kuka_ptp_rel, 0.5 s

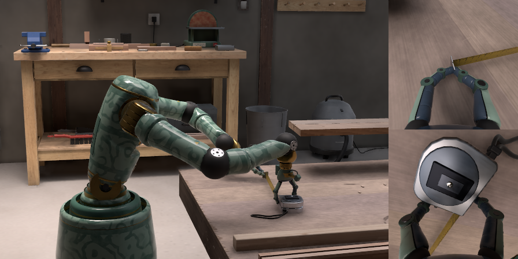R joints 79 43 -53 77 -117 99 4, 537 -261 25, 2 -3 -100, -94 -34 -1, 52, tips 0 -35 97, 0 28 97. L joints 95 33 -101 104 -162 47 -14, 553 9 22, 72 -36 -59, -45 -89 0, 0, tips 0 4 95, 0 -3 95. Torso joints 54. Camera -32 -1728 575, 19 96 -21, 98 -19 1

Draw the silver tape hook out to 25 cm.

R: PTP_REL {A1 -0.32, A2 0.27, A3 0.07, A4 0.90, A5 0.10, A6 0.11, A7 0.57}
R: GRIP(17.1)
R: SET_thumb({thumb_x 0.0, thumb_y 12.8, thumb_z -1.6})
R: SET_index({index_x 0.0, index_y -18.9, index_z -5.6})
L: PTP_REL {A1 0.02, A2 0.02, A3 0.01, A4 -0.20, A5 0.10, A6 -0.21, A7 -0.13}
